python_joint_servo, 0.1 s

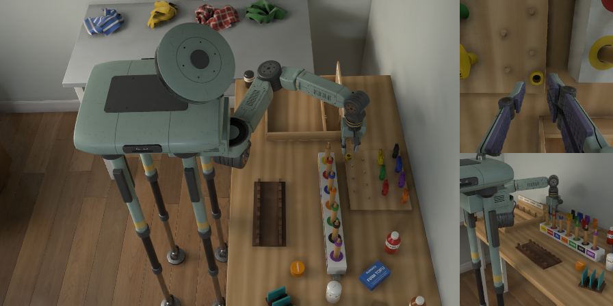R joints -71 97 80 110 80 96 50, 669 125 67, 0 0 -100, -100 0 0, 33. Torso joints 615. Base. Camera 363 -1213 1680, -8 63 -77, 100 3 -7
arm.servo_j([-1.247, 1.701, 1.402, 1.920, 1.392, 1.683, 0.880])
arm.gripper.move(0.033)
torso.move(0.615)
base.move(0.000, 0.000, 0.000)

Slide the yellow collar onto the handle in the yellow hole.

arm.servo_j([-1.248, 1.685, 1.423, 1.932, 1.413, 1.666, 0.874])
